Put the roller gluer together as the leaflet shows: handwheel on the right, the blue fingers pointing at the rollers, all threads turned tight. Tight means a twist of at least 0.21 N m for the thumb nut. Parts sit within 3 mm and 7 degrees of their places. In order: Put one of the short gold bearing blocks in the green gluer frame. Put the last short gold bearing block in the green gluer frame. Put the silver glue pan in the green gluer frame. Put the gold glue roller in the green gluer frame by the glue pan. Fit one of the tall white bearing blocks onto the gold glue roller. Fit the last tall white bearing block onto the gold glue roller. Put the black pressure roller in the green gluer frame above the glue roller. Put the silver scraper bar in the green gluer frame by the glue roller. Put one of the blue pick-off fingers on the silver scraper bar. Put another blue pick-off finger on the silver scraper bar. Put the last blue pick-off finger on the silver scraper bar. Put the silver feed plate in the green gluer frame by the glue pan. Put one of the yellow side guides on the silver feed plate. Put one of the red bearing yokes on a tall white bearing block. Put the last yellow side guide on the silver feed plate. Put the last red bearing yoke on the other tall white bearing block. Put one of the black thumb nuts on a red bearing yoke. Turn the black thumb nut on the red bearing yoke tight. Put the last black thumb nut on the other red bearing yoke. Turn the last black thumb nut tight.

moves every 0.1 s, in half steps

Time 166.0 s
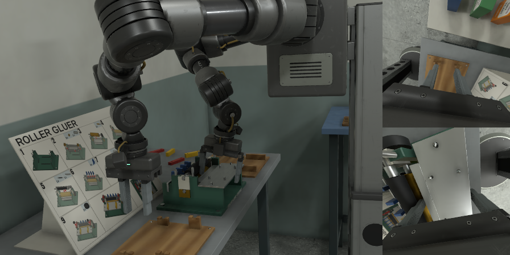C512 R513616583484599506591517462110e498516624 L463595474500600500407500538038e476496423

hold
hold
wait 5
R500498500
hold
hold
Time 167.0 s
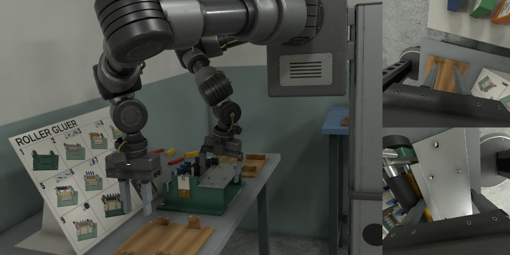C512 R513616583484599506591517462105e498516624 L463595474500600500407500538038e476496423

R504484500
R507466498
R510448497
R510438502
R507440515502502501500
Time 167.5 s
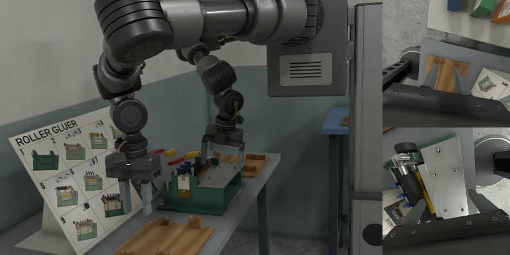C512 R515606583484599506591517462105e496507622 L463595474500600500407500538038e476496423

R501454530500506500460
R494472551499508497460
R490488567499510497460
R484496588500514496460e533482611
R481500602498516495460e550480634
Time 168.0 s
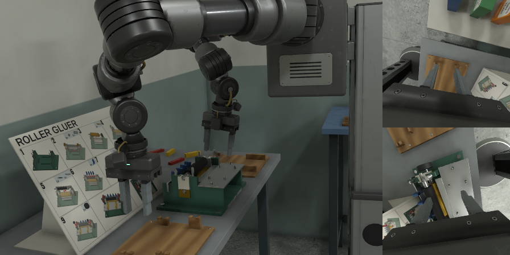C512 R513599598486599507588516455065e500499640 L463595474500600500407500538038e476496423

R479500614497518497467e572484644
R479498618497520497500
R479498620498520495500
R478498622499520497500
R479498620499518497500
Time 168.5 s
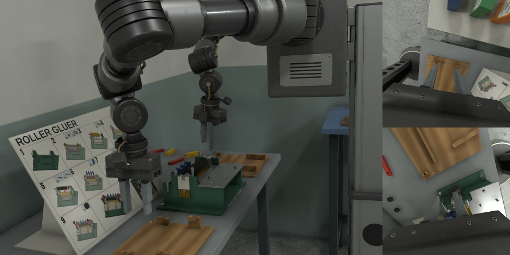C512 R508598627491599507580511441032e523496675 L463595474500600500407500538038e477496423

R477498619497520497500e595502582
R477498619497520497500e586506566
R479500620497518497500e572502548
R476500621497520497500e558498534
R477498619497520497500e546492526
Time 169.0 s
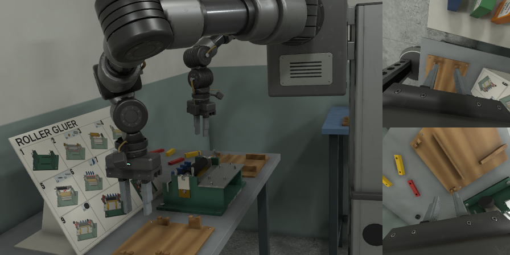C512 R502598662496600505567506426032e544495691 L463595474500600500407500538038e476496423

R477498619499520497500
R478498618498520499500
R477500613498518499500
R479504607497516497500
R481516596499516497500
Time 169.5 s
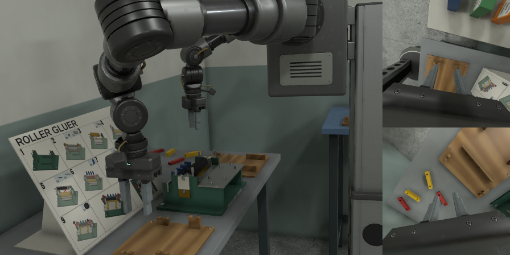C512 R496598694499600502554502416032e549496693 L463595474500600500407500538038e476496423

R482534583498514499500
R485558563500510500500
R490578543500506500500
R496584522500504500500
R499578508
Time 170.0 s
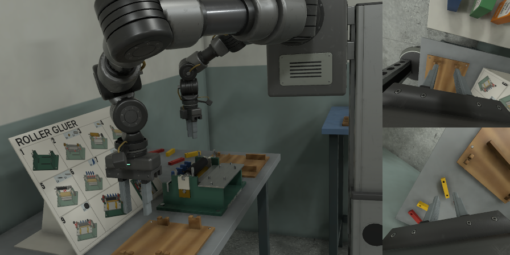C512 R494614709500600500546500411032e541509688 L463595474500600500407500538038e476496423

R498558499
R499538497
R499518497
R501506498
hold
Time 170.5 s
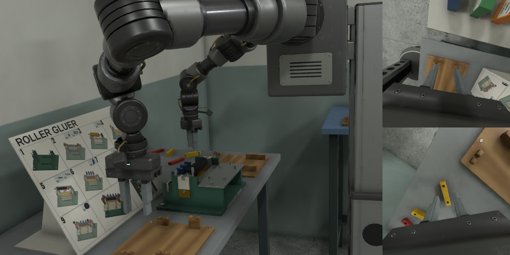C512 R493623709500600500546500411032e538517685 L463595474500600500407500538038e476496423

hold
hold
hold
hold
R497518501
R493536502
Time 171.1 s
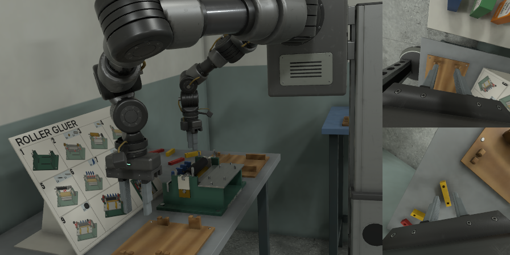C512 R493626709500600500546500411032e537518684 L463595474500600500407500538038e476496423

R496542500
R497534501500502500500
R500520500
R500506500500500500500
hold
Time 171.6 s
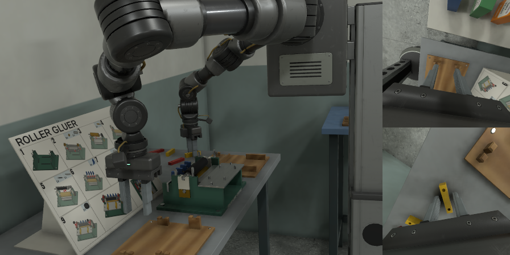C512 R492632709500600500545500411032e534525679 L463595474500600500407500538038e476496423

hold
hold
R500500500500500500468
hold
hold
hold
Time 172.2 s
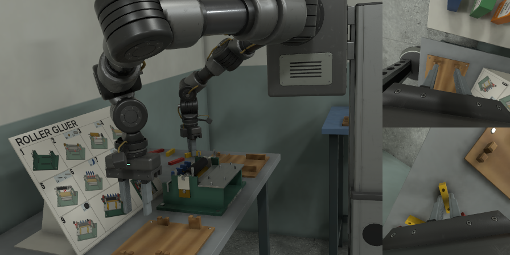C512 R492632709500600500545500411014e534525679 L463595474500600500407500538038e476496423

hold
hold
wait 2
R500480500
R500456500
R500428500
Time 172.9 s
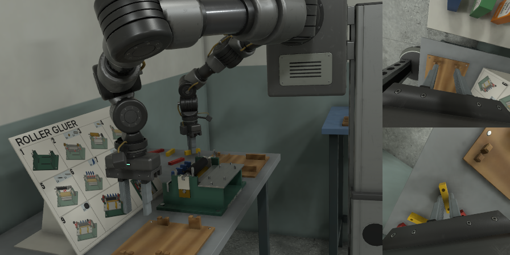C512 R492627709500600500545500411013e536521682 L463595474500600500407500538038e476496423

R503408499
R501396496500498500500
R502396488498494499500
R506406468498486499500e529428526
R509420448501476498500
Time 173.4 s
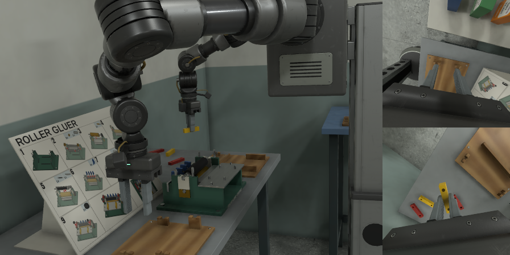C512 R493602706499600500550501413013e545501691 L463595474500600500407500538038e476496423

R513446424501464498500
R514468405498456499500
R515488390498448499500
R517498380498444499500e489486494 Le498500499
R518502372498440499500
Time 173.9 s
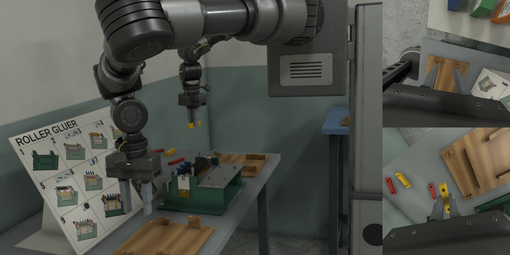C512 R496594681499600500581501441013e548494693 L463595474500600500407500538038e476496423

R518502370498440499500
R518502370500440500500
R520502371501440498500e442500466
R520502373499440497500e433500456
R518502372498440499500e428502448
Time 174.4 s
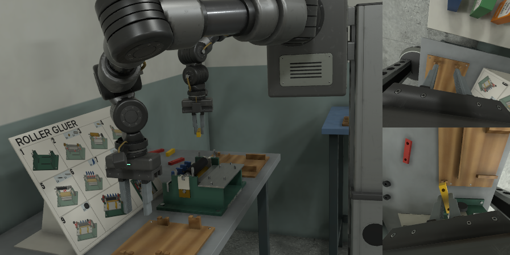C512 R501594646500600501600500494013e534493685 L463595474500600500407500538038e477497423

R518502372498440499500e420502434
R518500370500440500500
R520500373500440500500
R520500373498440499500
R518502370498440499500
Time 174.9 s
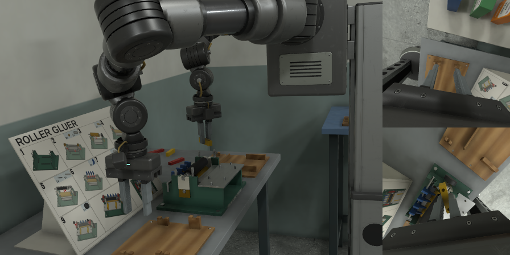C512 R505595611500600500588500548013e512495664 L463595474500600500407500538038e476496423

R518502372500440500500e425508376
R519500375500442500500e437502370
R518500383500446500500
R514506400498454499500
R513516419498462499500
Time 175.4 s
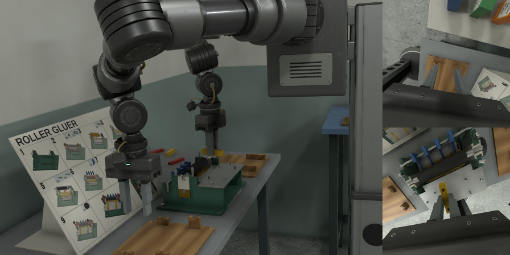C512 R510595579500600500553500585013e497498632 L463595473500600500407500538038e476496423

R509534441498472499500
R506550460500480500500
R503546480499490502500
R500534494
R500518500
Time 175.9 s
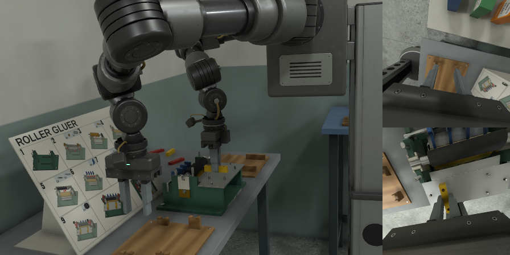C512 R511606570500600500538500592013e496508621 L463595474500600500408500538038e476496423

R502506501500500500500
hold
hold
hold
hold
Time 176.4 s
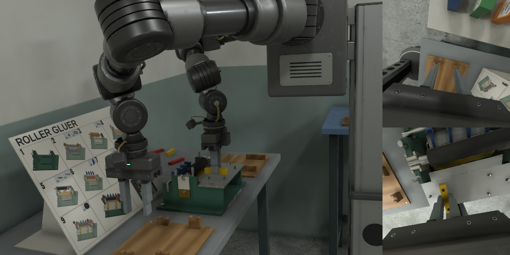C512 R511607570500600500538500592013e496509621 L463595474500600500407500538038e476496423

hold
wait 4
R500502500
R501504503
R501508503
R502510501
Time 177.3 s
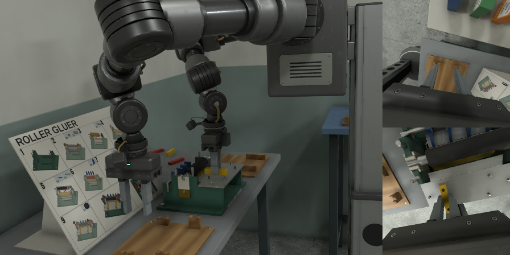C512 R511608570500600500538500592013e496509621 L463595474500600500407500538038e476496423

R500512500
R500510500
R500510500
R500512500
R500512500
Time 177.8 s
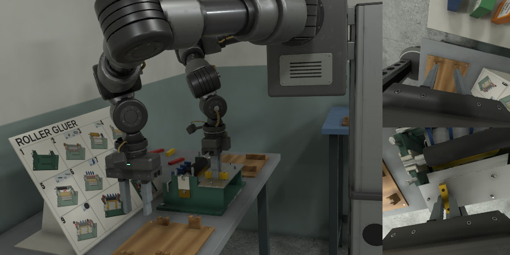C512 R511611570500600500538500592013e496512621 L463595474500600500407500538038e476496423

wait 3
R500502500
R500504500
hold
R500500500
hold
hold
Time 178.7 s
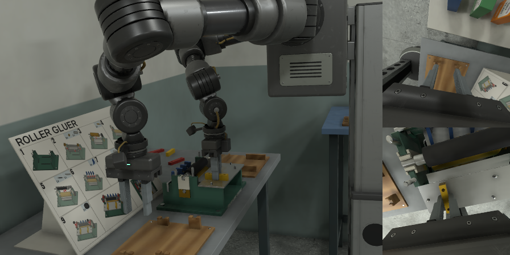C512 R511612570500600500538500592013e496513621 L463595474500600500407500538038e476496423

hold
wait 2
R500500500500500500510
R502500501500498500509
hold
hold
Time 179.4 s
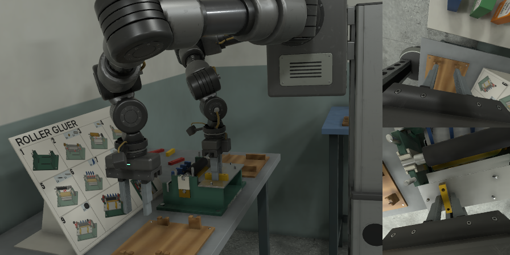C512 R511612570500600500538500593022e496513621 L463595474500600500407500538038e476496423

hold
hold
R499482502
R499462502
R497444509500498500500
R494438521500494500500
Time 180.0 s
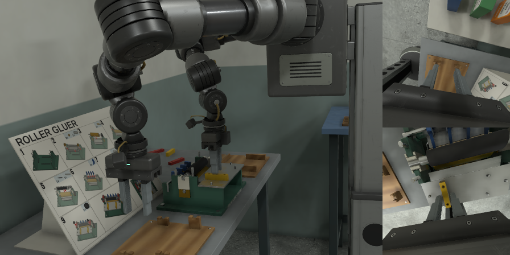C512 R511604571500600500537500593022e496507622 L463595474500600500407500538038e476496423

R489450541500488500500
R482466559500482500514
R477484574500478500500
R472496588500474500500
R471502600501470498500e536484599
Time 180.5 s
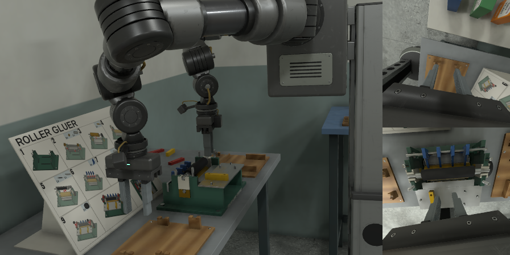C512 R506596587500600500520500598036e500498640 L463595474500600500407500538038e476496423

R467502612500468500500e546480605
R464502619500466500500e555482604 Le498500499
R464504619500464500500e557484594
R465502617500464500500
R465502617500466500500
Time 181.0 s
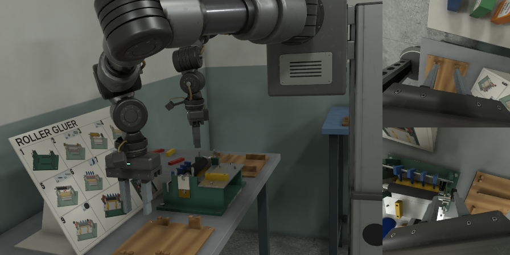C512 R497597618500600500489500599036e514493666 L463595474500600500408500538038e476496423

R465504617500466500500
R463502616500464500500e554506556
R462502618500464500500
R465502617500464500500
R463500616499464502500
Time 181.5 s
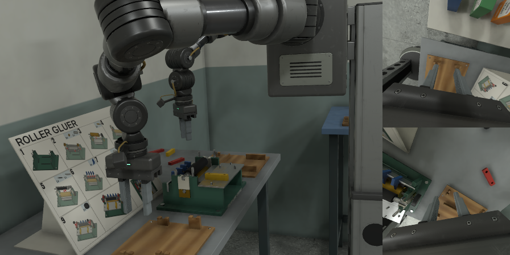C512 R487598650501600499458501591036e528493680 L463595474500600500407500538038e476496423

R466502615499464502500e525506520
R467504612502466501500e515516512
R468508603502468501500
R470520593502472501500e491526495
R474538580500476500500e483544487
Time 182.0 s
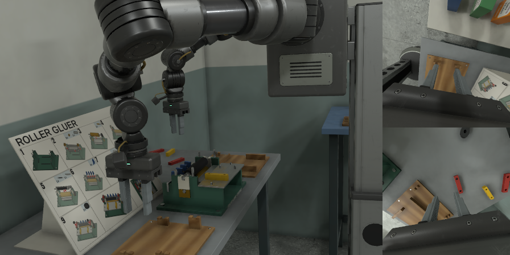C512 R479600679500600499433501574036e530497682 L463595474500600500407500538038e476496423

R482562559500482500500e482560480
R485578539501486503500e481570476
R494584521
R498578506
R499560497
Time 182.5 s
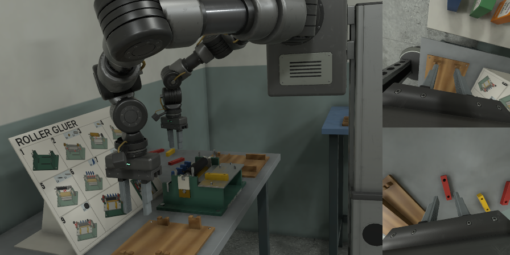C512 R476619689500600499425501567036e525514675 L463595474500600500408500538038e476496423

R499538497
R501518498
R503504499500500500500
R501500498
hold
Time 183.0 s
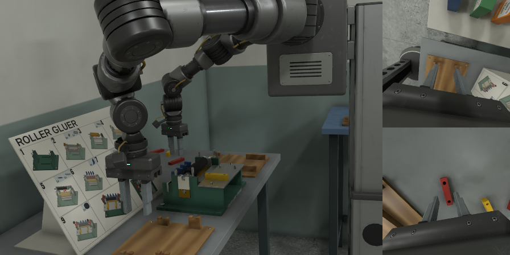C512 R476624689500600499425501567036e524518673 L463595474500600500407500538038e476496423

hold
hold
hold
R497516501
R497532503502500501500
R497536501
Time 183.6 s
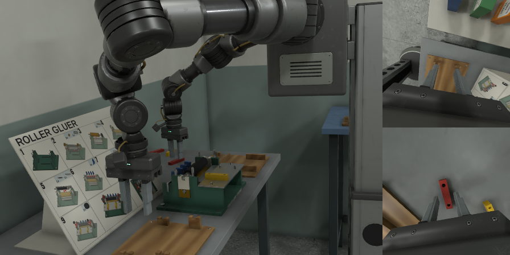C512 R475629689500600500425500567036e523521671 L463595474500600500407500538038e476496423

R499528502
R500518500
R500506500
hold
R500498500500500500472
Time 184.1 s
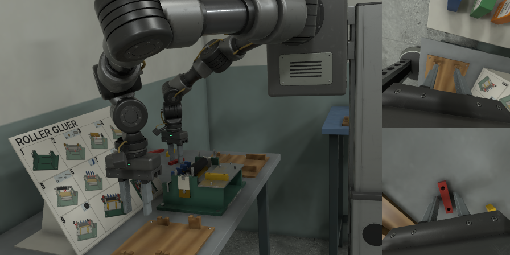C512 R475632689500600500425500567036e522525668 L463595474500600500407500538038e476496423

hold
hold
hold
hold
hold
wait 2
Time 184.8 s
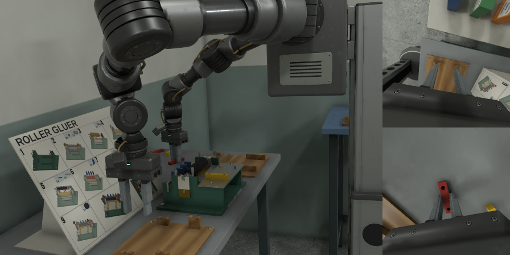C512 R475632689500600500425500567017e522525668 L463595474500600500407500538038e476496423

R500482500
R501462498
R502440488500504500500
R503428474500508500500
R505430453500514500500
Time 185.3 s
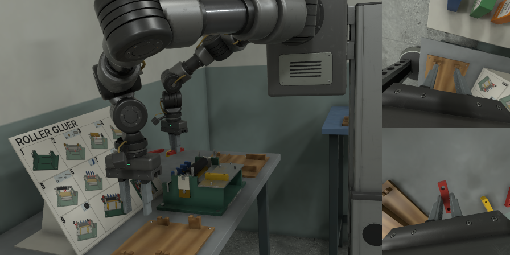C512 R476618685499600501428499570017e525514675 L463595474500600500407500538038e476496423

R508442433498518499500
R509458418498524499500
R510470405498528499500
R511476391500532500500
R511474385500532500500
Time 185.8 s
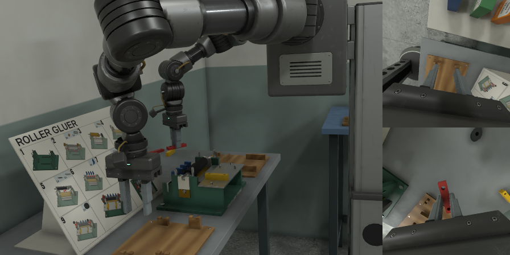C512 R478609660499600501448499585017e528507679 L463595474500600500407500538038e476496423

R512474381498534499500
R512474381498534499500
R512476383501534498500
R512474383501536498500
R512474381498536499500e450490445
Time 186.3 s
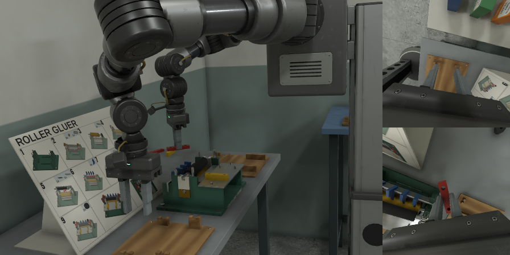C512 R481602628500600500478500598017e519508670 L463595474500600500407500538038e476496423

R512474381498534499500e446478437
R512474381500534500500e442468425
R514474382500536500500e442470414
R514474382500536500500e445466407
R514474383498534499500e452470405
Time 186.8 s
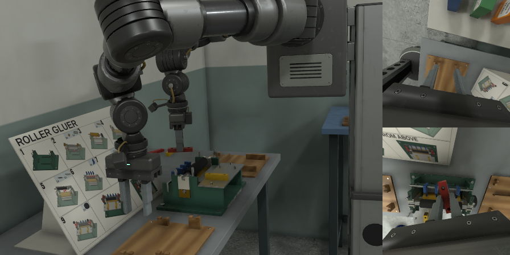C512 R484595596499600501510500600017e504501650 L463595474500600500407500538038e476496423

R512474387499534497500e460480406
R511476391500532500500e466474402
R509484412500526500500e476476416
R508488428500520500500
R506506445498516499500
